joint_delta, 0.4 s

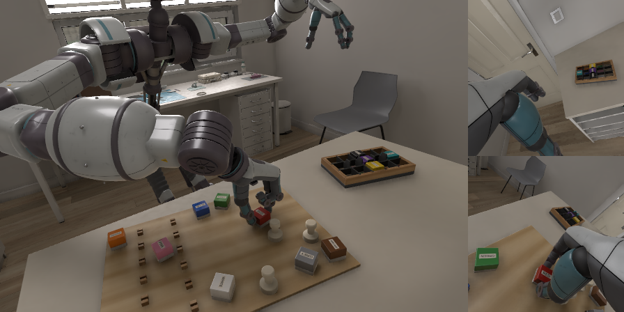R joints 106 51 -85 89 113 -60 -57, 758 -203 37, 1 3 -100, 11 99 3, 17, tips 21 31 154, 23 83 155, 9 54 93. L joints 85 89 -30 127 82 -82 39, 564 423 324, 0 0 -100, -100 0 0, 119, tips 22 14 152, 30 -130 154, 6 -130 154. Torso joints 420. Camera 1090 -558 425, -67 59 -44, 70 71 -10

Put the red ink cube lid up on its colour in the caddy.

R500500500499500501500484t501506498i501493498m500499496
